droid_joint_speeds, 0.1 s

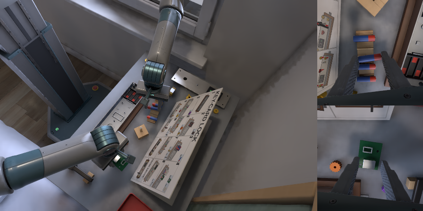R joints 41 34 -78 92 -131 75 -115, 507 -188 42, 0 0 -100, -10 -99 0, 46. L joints 51 24 -94 90 53 -73 3, 506 86 55, 0 0 -100, -95 -32 -1, 49. Torso joints 888. Base. Camera 704 -260 852, -20 41 -89, 85 52 5

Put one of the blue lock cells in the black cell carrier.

[0.00, 0.00, 0.00, 0.00, 0.01, 0.00, 0.00, 0.64, -0.46, 0.20, 0.50, 0.80, -0.34, -0.65, 1.97, 0.65, -0.002, 0.000, 0.000, 0.00]
